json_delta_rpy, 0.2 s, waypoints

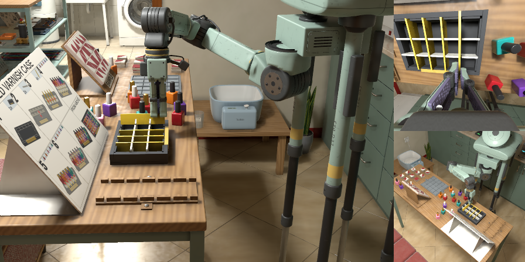R 613 40 80, 2 14 -99, -18 -97 -14, 3. Base. Camera 790 1277 562, -21 -89 -40, -97 22 1

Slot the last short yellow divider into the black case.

{"arm": {"position": {"x": 1.9, "y": -0.6, "z": -2.0}, "rotation": {"roll": 1.6, "pitch": 0.0, "yaw": 0.0}, "grip": 0.00}, "base": {"forward": -0.2, "left": -0.1, "turn_left": 0.0}}
